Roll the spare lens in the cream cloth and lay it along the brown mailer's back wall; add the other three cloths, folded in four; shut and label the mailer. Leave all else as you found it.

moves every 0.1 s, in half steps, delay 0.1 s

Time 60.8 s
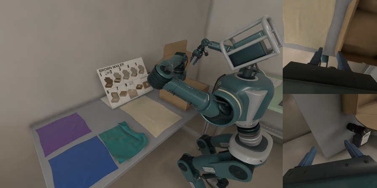C531 R616614577455589499430464438090e695580526 L554615451500600500575500566046e517561386

B503495500
B509487499
B514479499
B517475499
B518473499
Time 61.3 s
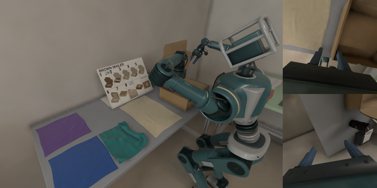C531 R618614584455589500430464439090e697580532 L556615459500600500576500566046e518561392

B517475499
B513481499
B507490499
hold
hold
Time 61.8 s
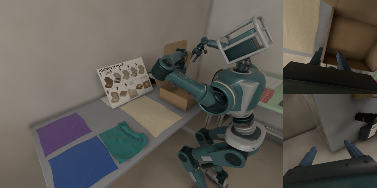C531 R622614596455589500429464439090e701580546 L559615471500600500576500565046e522561406

hold
hold
hold
hold
R498500498498504498500
R496502496494508497500
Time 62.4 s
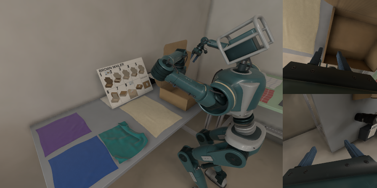C531 R622614596455589500429464439090e701580545 L559615471500600500576500565046e522561406

R495504494489512495500
R493506493485518491500
R491506491481522490500
R489506489479522490500
R491506489479524490500
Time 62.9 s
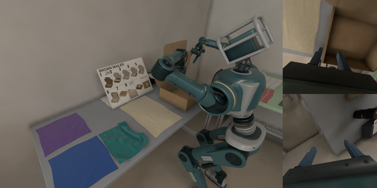C531 R620615594461592494418463456090e697579546 L559615471500600500576500565046e522561406

R489506487479524488497
R489506487479524488500
R489506489479524490500
R489506489481524490500
R487506487479524488500
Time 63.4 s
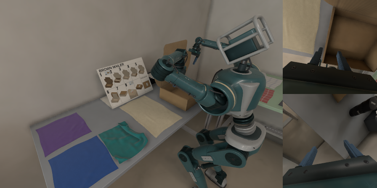C531 R617617590468593483407466484087e689577548 L559615471500600500576500565046e522561406

R489506487479524488500
R489504489479524490500
R489504489479526490500
R487506487479524490500
R487506487479524488500
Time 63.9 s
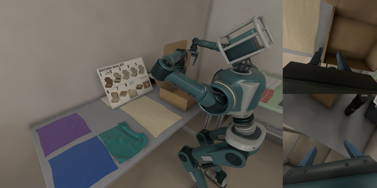C531 R614619587473592471404476513087e681578549 L559615471500600500576500565046e522561406

R487504487481524488497e472496501
R487504487479524490500
R487502489479524490500
R487504487479524490500
R482506486479524492500
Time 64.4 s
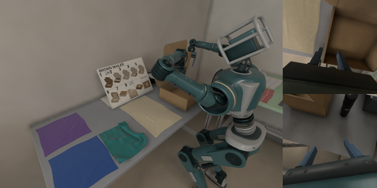C531 R610620583475588459408492539087e674578549 L559615471500600500576500565046e522561406

R474510481478520500500
R462514478477518508500
R453518473477516514500
R449520471478516518500
R449520471476516521500
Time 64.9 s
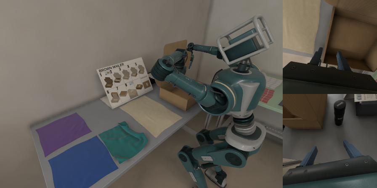C531 R600623577462576446417498555084e671583550 L559615471500600500576500565046e522561406

R447520471476514523500
R447520471478514520500e506528503
R449520471478516520500e509530505
R449520471476516521500e508534503
R449518473476514521500
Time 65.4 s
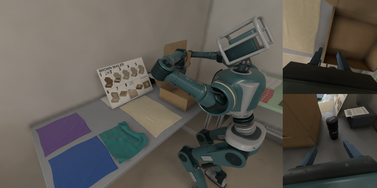C531 R586629568442553438426497567084e673592552 L559615471500600500576500565046e522561406

R453516477480514518500
R462514480483512516500
R472510485487508511500
R481508490491506509500
R489504495494504505500
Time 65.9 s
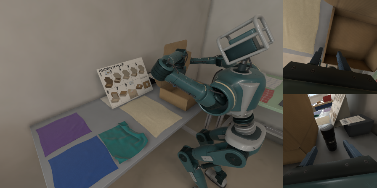C531 R575633563429533437434500575084e674601552 L559615471500600500576500565046e522561406

hold
hold
hold
R493504493
R486510485
R476516478
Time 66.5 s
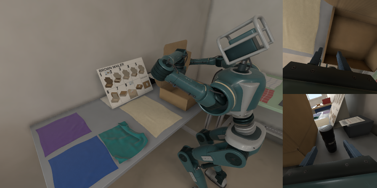C531 R574633562428531438435500576084e674602552 L559615471500600500576500565046e522561406

R469518473
R467518469
R469520469
R467520469e482502498
R467518471
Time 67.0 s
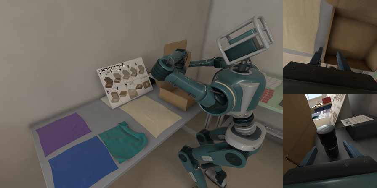C531 R566638554428531438435500576084e670605552 L559615471500600500576500565046e522561406

R474512479
R482510486
R491504493
hold
hold
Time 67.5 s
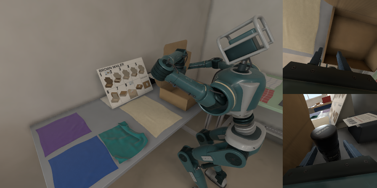C531 R560641549428531438435500576084e666606551 L559615471500600500576500565046e522561406

R500500500500500500495
hold
R500500500500500500495
R500500500500500500495
R500500500500500500495
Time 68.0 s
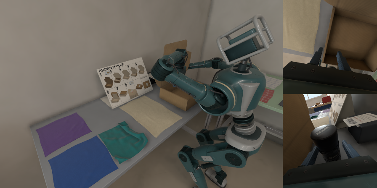C531 R560641549428531438435500576074e666606551 L559615471500600500576500565046e522561406

R500500500500500500495
R500500500500500500495
R500500500500500500495
R500500500500500500495
R500500500500500500495
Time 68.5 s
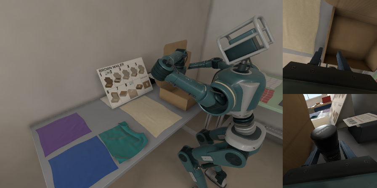C531 R560641549428531438435500576062e666606551 L559615471500600500576500565046e522561406

R500500500500500500495
R500500500500500500495
R500500500500500500495
R500500500500500500495
R500500500500500500495
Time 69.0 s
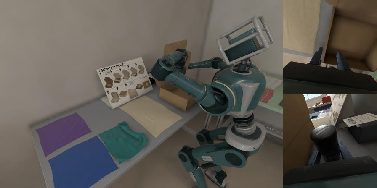C531 R560641549428531438435500576052e666606551 L559615471500600500576500565046e522561406

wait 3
R502488504
R507476507
R515460513
R526454519502500500500
R539458532504500496500
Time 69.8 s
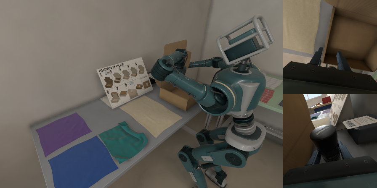C531 R562637550428531438435500576052e668603552 L559615471500600500576500565046e522561406

R550468541505500493500
R559472548507500493500e528472501
R561476548507500491500e528472499
R561474548505500491500e522478500
R563476548505500493500e520480500
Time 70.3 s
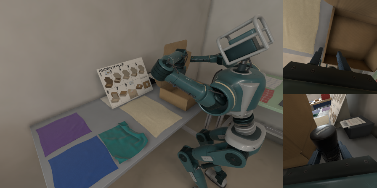C531 R576628562430539440435500576052e676596552 L559615471500600500576500565046e522561406

R563478548507498491500
R563476546509500489500
R566474538511500487500
R571476531515500484500
R575476527516500480500
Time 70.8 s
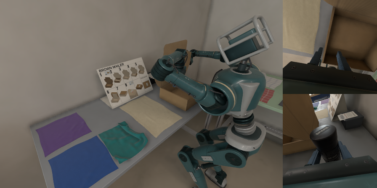C531 R593622575434550443435500576052e682591551 L559615471500600500576500565046e522561406

R575476523518500478500
R572476515516498478500
R570476501516498480500
R562480478515500484500e562476478
R556482456513500485500e572484473
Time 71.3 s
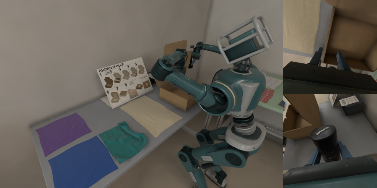C531 R614616580446570453435500576052e693583548 L559615471500600500576500565046e522561406

R553482442511500485500e571492471
R550482441509498487500e563498472
R552484438509498487500
R548484439511500487500
R540484438511500487500
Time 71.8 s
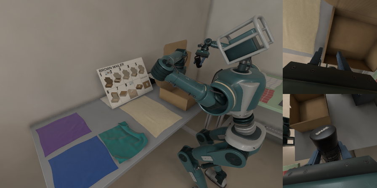C531 R629612565456582462435500576052e712582541 L559615471500600500576500565046e522561406

R526486437511498485500
R500492436512498483500
R477496434516500480500
R465498433516500480500e475462507
R461500436514500480500e465452508
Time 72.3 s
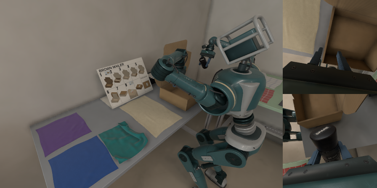C531 R633610548470592474435500576052e717582537 L559615471500600500576500565046e522561406

R461500436516500480500e455448509
R461498436516498480500e448446507
R466498441514498482500e446446503
R471498449513500487500e450452499
R478496462509500491500e460462498
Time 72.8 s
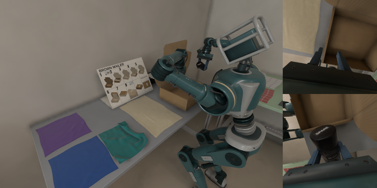C531 R623610530488599489434500575052e705568539 L559615471500600500576500565046e522561406

R485496473505500493500e470474497
R493498487502500496500
hold
hold
hold
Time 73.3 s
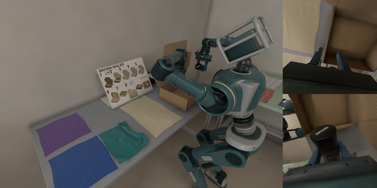C531 R620610524493600494435500576052e698562538 L559615471500600500576500565046e522561406

B500501500
B499504500
B499509500
B499514500
B498518500
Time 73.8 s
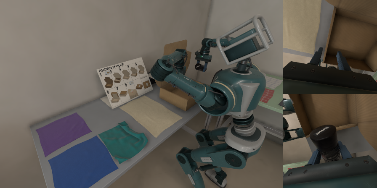C531 R619610523493600494435500576052e697562537 L558615469500600500576500565046e521561404

B497521500
B497524500
B497528500
B497531500
B496533500
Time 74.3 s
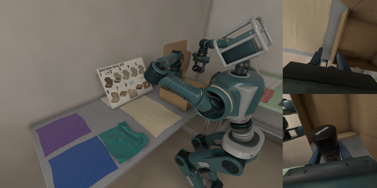C531 R610610513493600494435500576052e688562528 L550615460500600500576500565046e512561395

B496535500
B496536499
B496537499
B496537500
B496536500
